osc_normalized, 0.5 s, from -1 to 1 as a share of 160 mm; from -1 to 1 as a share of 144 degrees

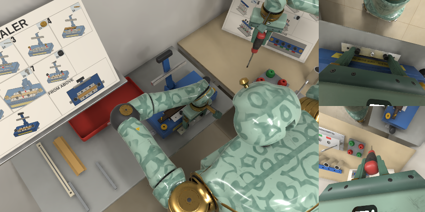R 410 -316 285, 0 0 -100, 78 63 0, 29. L 371 -32 19, 0 0 -100, -11 99 0, 93. Base. Camera 1 392 1096, 41 -27 -87, -55 -83 1

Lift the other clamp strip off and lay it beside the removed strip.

[0.000, 0.000, 0.000, 0.000, 0.000, 0.000, 0.99, -0.002, 0.005, -0.003, 0.000, 0.000, 0.001, -0.88, 0.000, 0.000, 0.000]
